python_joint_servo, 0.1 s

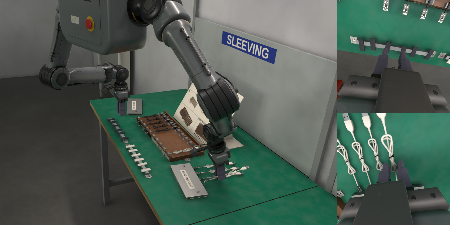R joints -18 56 -32 102 -27 -47 106, 264 -380 44, 19 -11 -98, -49 -87 0, 20. L joints -28 -3 9 113 -22 -85 -7, 261 264 97, 0 0 -100, -34 -94 0, 26. Torso joints 638. Base. Camera -681 -1003 809, 65 64 -41, 71 -70 4
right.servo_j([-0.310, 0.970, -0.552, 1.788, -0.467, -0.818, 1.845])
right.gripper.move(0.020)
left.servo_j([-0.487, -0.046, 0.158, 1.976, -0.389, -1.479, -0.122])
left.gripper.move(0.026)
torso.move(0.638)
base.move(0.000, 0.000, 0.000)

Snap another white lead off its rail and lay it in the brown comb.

right.servo_j([-0.307, 0.967, -0.545, 1.800, -0.494, -0.829, 1.859])
right.gripper.move(0.000)
